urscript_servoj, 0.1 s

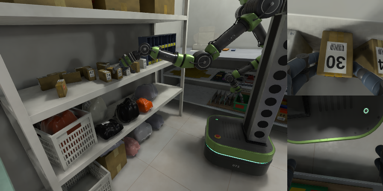R joints -5 -45 100 3 -95 4, 32 -219 446, 0 0 -100, 100 0 0, 126, tips 0 -75 146, 12 74 147, -12 74 147. L joints 20 41 69 -12 -47 -102, 845 454 875, 78 -22 -59, 27 96 0, 45, tips 0 31 145, 12 -31 146, -12 -31 147. Torso joints 448. Base. Camera 302 1248 1114, 38 -83 -41, -92 -39 -6
servoj([-0.0886, -0.7781, 1.7372, 0.0578, -1.6547, 0.0737]) # right
rq_move(0) # right
set_thumb([0.000, -0.075, 0.146]) # right
set_index([0.012, 0.074, 0.147]) # right
set_middle([-0.012, 0.074, 0.147]) # right
servoj([0.3571, 0.7089, 1.1992, -0.2141, -0.8182, -1.7851]) # left
rq_move(165) # left
set_thumb([0.000, 0.031, 0.145]) # left
set_index([0.012, -0.031, 0.146]) # left
set_middle([-0.012, -0.031, 0.147]) # left
set_torso([0.448])
set_base([0.000, 0.000, 0.0000])

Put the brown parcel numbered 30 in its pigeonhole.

rq_move(195) # left
set_thumb([0.000, 0.020, 0.143]) # left
set_index([0.012, -0.021, 0.144]) # left
set_middle([-0.012, -0.021, 0.145]) # left
set_base([0.000, 0.000, -0.0001])
